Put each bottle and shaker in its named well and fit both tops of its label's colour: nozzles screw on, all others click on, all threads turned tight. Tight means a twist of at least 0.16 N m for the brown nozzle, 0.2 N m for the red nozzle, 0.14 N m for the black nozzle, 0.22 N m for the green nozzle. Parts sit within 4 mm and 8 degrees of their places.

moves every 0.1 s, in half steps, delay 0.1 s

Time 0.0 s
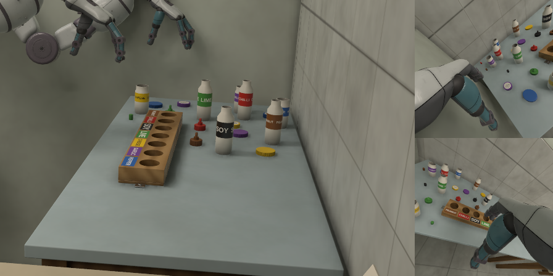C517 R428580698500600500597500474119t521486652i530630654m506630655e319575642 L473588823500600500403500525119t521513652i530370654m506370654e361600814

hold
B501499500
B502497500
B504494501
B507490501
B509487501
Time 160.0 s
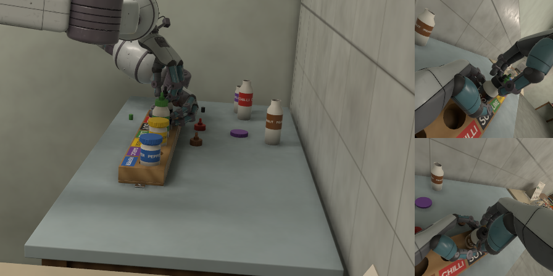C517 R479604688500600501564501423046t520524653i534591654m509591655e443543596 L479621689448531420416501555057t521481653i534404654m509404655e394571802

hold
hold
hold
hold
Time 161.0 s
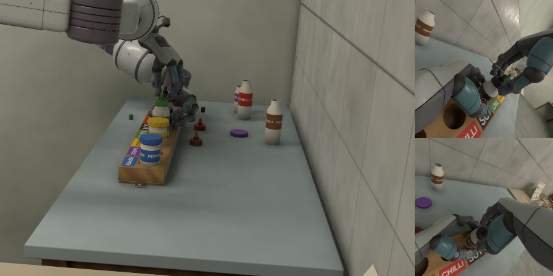C517 R479604688500600501564501423046t521524653i534591654m509591655e443543596 L479621689448531420416501555057t521481653i534404654m509404655e394571802

R496456493500490500500e502434483 L512492519m500497500e493512499
R493460483500480500500e499440464 L516492526e492516497
R490462467500470500500e495454439 L522486534e492514497
R485468454500464500500e492444423 L528484537502500499500t500497500i500502500m500501500e494514497
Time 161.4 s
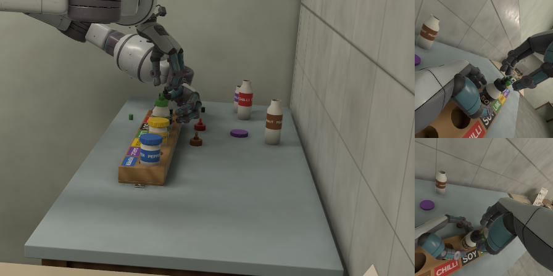C517 R478595685500600501572500430046t521524653i534591654m509591655e443532593 L482619694448531420416501554064t521484653i534400654m509400654e393573802

R480476445500462500500e485420415 L530486536507498496500i500501500e496508500
R478480441500462500500e479422412 L530484536512496494500t501492499i500503500m500503499e496496505
R477484440501462502500e474454403 L537482544520494487500t500498500m500503500
R477486438501462502500e471484398 L546478553525494483500t500496500
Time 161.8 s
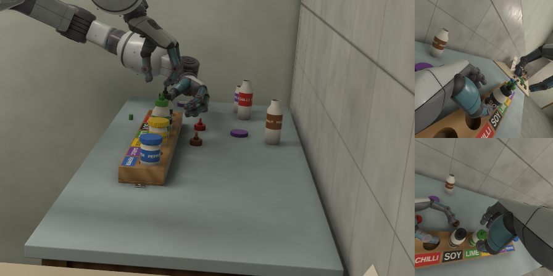C517 R474590674501600500588499453046t521524653i534591655m509591655e440518576 L489616702451538421415500553057t521479653i534402654m509402654e392574802

R478488437501462502500e469506397 L554474560529494482500t500502501
R478488437501464502500 L555476562530492484500
R478486437500464500500 L558472564531492482500
R477486438500462500500 L557474565531492482500t500501500
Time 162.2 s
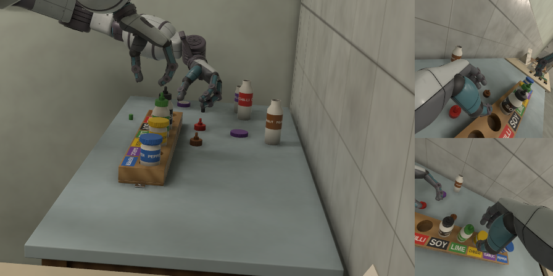C517 R470587660500600500598500479046t521524653i534591655m509591655e434516554 L500612716461559429412499548057t521480653i534403654m509403654e393566804

R477488440500462500500e446494402 L554474564532492483500
R477490440501462502500e441494404 L556474563532490483500
R477492440501464502500e438500408 L557474563535492484500
R479498443503468501500e439508417 L557476561535492484500
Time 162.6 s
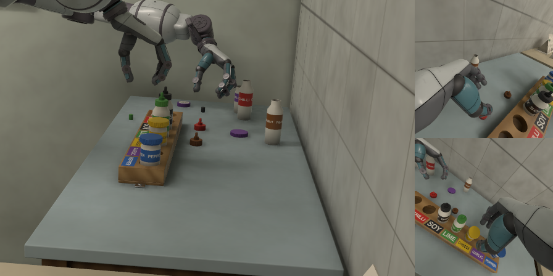C517 R465585647501600500600499508046t521524653i534591655m509591655e424515534 L512607731473578443409499542058t521481653i534403654m509403654e395559805

R488508459503474501500 L557476561533492485500
R493514479500482500500 L557474561533492485500
R496514493 L557480561534492487500
R500506500500498500500 L557480563534492487500
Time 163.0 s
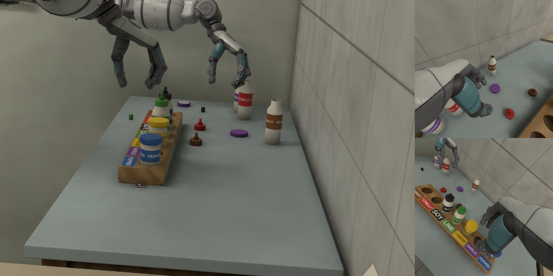C517 R462587640501600500597499525046t521524653i534591655m509591655e414517520 L524602745485592463407499536058t521481653i534403654m509403654e399556804

L557478561534492487500
L556478559534492487500
L553482554533492490500
L548490549531494491500
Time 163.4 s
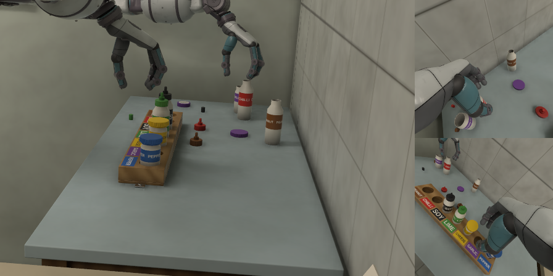C517 R463587640501600500597499525046t521524653i534591655m509591655e414518520 L537598760494599485405499530058t521481653i534403654m509403654e404554801

L536504535525496492500
L521516518517496493500
L509516509
L501506502504500498500
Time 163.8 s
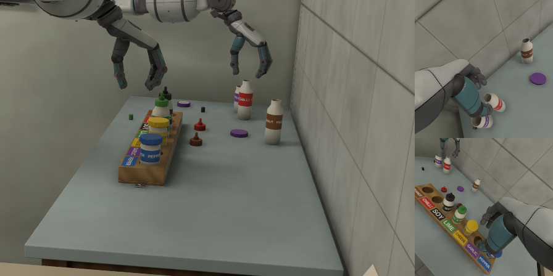C517 R463587640501600500597499525046t521524653i534591655m509591655e414518519 L543599767499600500403499526058t521481653i534403654m509403654e409555799

hold
hold
L498524501e496498505
L498546501499500498500
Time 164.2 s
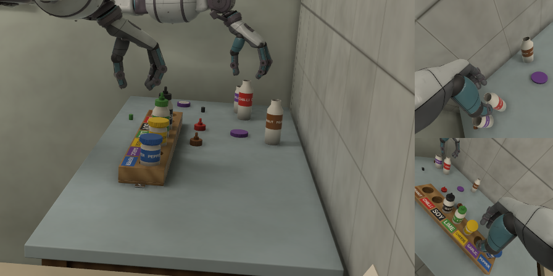C517 R463587640501600501597499525046t521524653i534591655m509591655e414518520 L543600767499600501404499526058t521481653i534403654m509403654e409555799

L498564501
L500564500499500498500
L500554500
L500536500
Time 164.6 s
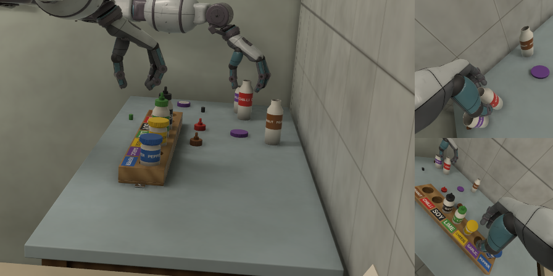C517 R463587640501600501597499525046t521524653i534591655m509591655e414518519 L543613767500600500404500526058t521481653i534403654m509403654e407557799

L500518500
hold
hold
Lt500498500i500501500m500502500
Lt500495500i500505500m500505500
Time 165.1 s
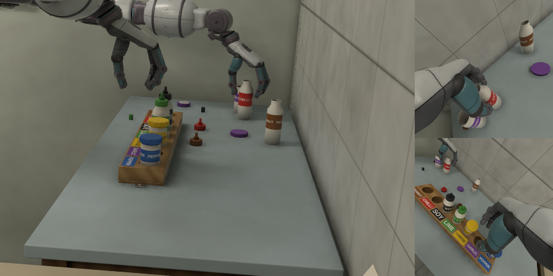C517 R463587640501600501597499525046t521524653i534591655m509591655e414518519 L543616767500600500404500526058t521481653i534403654m509404654e407559799

Lt500491500i500508500m500508500
Lt500489500i500510500m500510500
Lt500495500i500510500m500505500
Lt500502500i500504501m501500500
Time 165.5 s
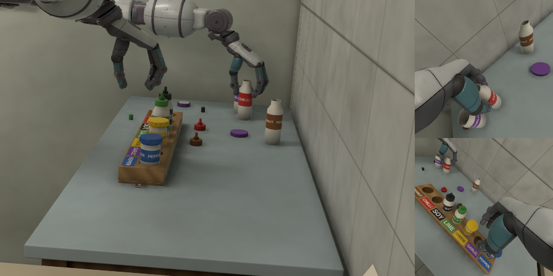C517 R463587640501600501597499525046t521524653i534591655m509591655e414518519 L543616767500600500404500526042t521473654i534411654m509412655e407559799

Lt500496499i500499500m500502499
Lt501489497i499500499m500504498
L500498500t501485497i499502499m500506498
L496484497t501486497i499505499
